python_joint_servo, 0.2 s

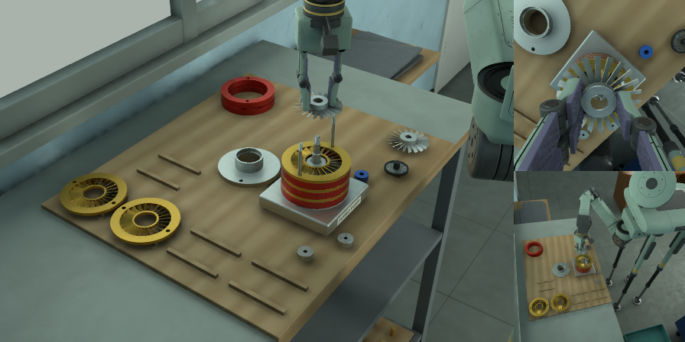R joints 63 112 -57 124 -53 102 -58, 536 45 210, 1 -1 -100, -76 -65 0, 32. Torso joints 618. Base. Camera 23 911 780, 48 -65 -59, -81 -59 -1
arm.servo_j([1.098, 1.961, -0.993, 2.167, -0.921, 1.780, -1.019])
arm.gripper.move(0.032)
torso.move(0.618)
base.move(0.000, 0.000, 0.000)

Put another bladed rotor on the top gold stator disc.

arm.servo_j([1.044, 1.970, -0.984, 2.209, -0.896, 1.748, -0.995])
arm.gripper.move(0.022)
